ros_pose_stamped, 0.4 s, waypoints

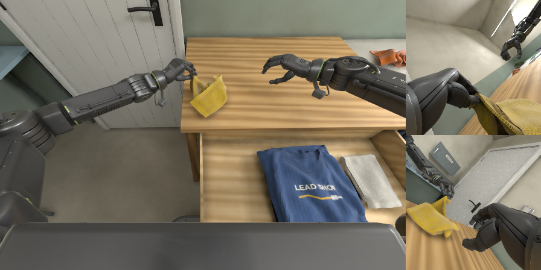R 584 -228 291, 35 50 -79, 45 65 62, 32, tips 12 17 105, 18 61 105, 4 61 105, -10 62 102, -23 63 92. L 619 33 271, 47 -67 -57, -32 47 -82, 0, tips 12 -32 105, 17 -43 106, 4 -41 106, -11 -38 102, -23 -40 92. Base. Head 0 57. Camera 124 -1 636, 54 0 -84, 0 -100 0
right_pose: {position: {x: 0.5836, y: -0.2277, z: 0.2909}, orientation: {x: 0.284, y: 0.902, z: 0.311, w: 0.099}}
right_gripper: {position: 0.0315}
right_thumb: {thumb_x: 0.0125, thumb_y: 0.0171, thumb_z: 0.1048}
right_index: {index_x: 0.0179, index_y: 0.0614, index_z: 0.1050}
right_middle: {middle_x: 0.0036, middle_y: 0.0610, middle_z: 0.1052}
right_ring: {ring_x: -0.0105, ring_y: 0.0615, ring_z: 0.1022}
right_little: {little_x: -0.0234, little_y: 0.0632, little_z: 0.0915}
left_pose: {position: {x: 0.6188, y: 0.0329, z: 0.2712}, orientation: {x: -0.263, y: 0.847, z: -0.440, w: 0.138}}
left_gripper: {position: 0.0000}
left_thumb: {thumb_x: 0.0121, thumb_y: -0.0324, thumb_z: 0.1054}
left_index: {index_x: 0.0167, index_y: -0.0427, index_z: 0.1056}
left_middle: {middle_x: 0.0037, middle_y: -0.0411, middle_z: 0.1056}
left_ring: {ring_x: -0.0107, ring_y: -0.0382, ring_z: 0.1019}
left_little: {little_x: -0.0233, little_y: -0.0395, little_z: 0.0921}
base: {forward: 0.0000, left: 0.0000, turn_left: 0.000}
head: {pan: 0.000, tilt: 1.001}

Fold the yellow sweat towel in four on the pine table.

right_pose: {position: {x: 0.5835, y: -0.2278, z: 0.2909}, orientation: {x: 0.284, y: 0.902, z: 0.311, w: 0.099}}
right_gripper: {position: 0.0316}
right_thumb: {thumb_x: 0.0126, thumb_y: 0.0168, thumb_z: 0.1047}
right_index: {index_x: 0.0176, index_y: 0.0619, index_z: 0.1057}
right_middle: {middle_x: 0.0037, middle_y: 0.0617, middle_z: 0.1052}
right_ring: {ring_x: -0.0103, ring_y: 0.0609, ring_z: 0.1020}
right_little: {little_x: -0.0231, little_y: 0.0631, little_z: 0.0913}
left_pose: {position: {x: 0.6164, y: 0.0156, z: 0.3257}, orientation: {x: -0.253, y: 0.858, z: -0.428, w: 0.128}}
left_thumb: {thumb_x: 0.0136, thumb_y: -0.0481, thumb_z: 0.1001}
left_index: {index_x: 0.0164, index_y: -0.0331, index_z: 0.1018}
left_middle: {middle_x: 0.0036, middle_y: -0.0367, middle_z: 0.1034}
left_little: {little_x: -0.0233, little_y: -0.0402, little_z: 0.0921}
